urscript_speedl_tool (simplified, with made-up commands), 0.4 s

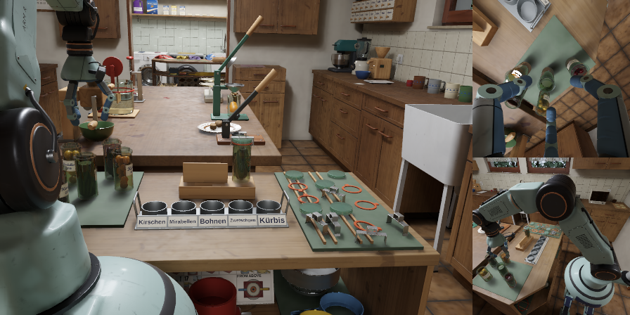R -373 216 984, 0 100 0, -95 0 -31, 70, tips 0 -43 146, 37 21 147, -37 21 147. Base. Camera 465, 1 30 95, 100 -3 0

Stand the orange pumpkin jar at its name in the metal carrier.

speedl(in_tool([-0.140, -0.161, 0.129, -0.01, 0.00, 1.32]), a=5)
rq_move(130)
set_thumb([0.000, 0.000, 0.000])
set_index([0.000, 0.000, 0.000])
set_middle([0.000, 0.000, 0.000])
set_base([0.000, 0.000, 0.000])
